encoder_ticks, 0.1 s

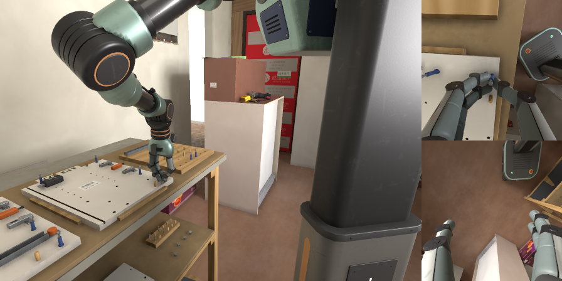R joints -16 87 130 78 -80 -50, 351 -380 280, 0 0 -100, 0 100 0, 126, tips 0 -75 146, 12 74 147, -12 74 147. L joints -39 50 114 36 -62 75, 266 409 51, 12 2 -99, -60 -80 -9, 0, tips 0 7 146, 12 -10 147, -12 -6 145. Torso joints 900. Base. Camera -464 361 393, 95 -15 -29, -16 -99 0
1871,3042,3522,2936,1141,1482,126,0,-75,146,12,74,147,-12,74,147,1600,2620,3350,2458,1342,2896,0,0,7,146,12,-10,147,-12,-6,145,900,0,0,2048

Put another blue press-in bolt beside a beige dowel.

1871,3041,3522,2935,1140,1482,126,0,-75,146,12,74,147,-12,74,147,1599,2622,3351,2458,1343,2897,2,0,10,145,12,-13,147,-12,-9,145,900,0,0,2048
